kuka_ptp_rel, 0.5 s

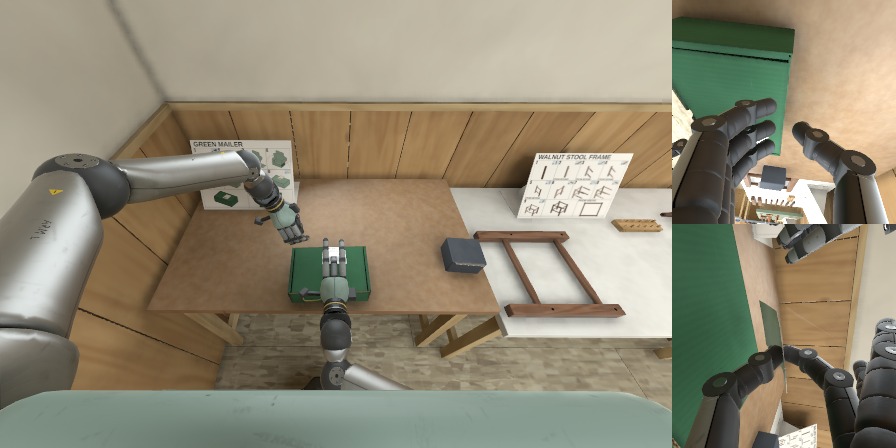R joints 0 9 -68 96 65 -15 5, 492 9 953, 97 3 -23, 23 -1 97, 0, tips 0 -8 144, 23 88 140, 0 4 146, -23 77 145. L joints 85 28 -113 72 -50 20 -39, 604 123 947, -4 -38 -93, 100 3 -5, 15, tips 0 17 145, 23 -16 147, 0 -16 146, -23 -15 146. Torso joints 883. Base. Head 0 52. Camera 130 1 1603, 62 0 -78, 0 -100 0

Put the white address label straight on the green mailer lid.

R: PTP_REL {A1 -1.03, A2 0.40, A3 0.92, A4 -1.68, A5 -2.42, A6 -2.10, A7 2.18}
L: GRIP(16.1)
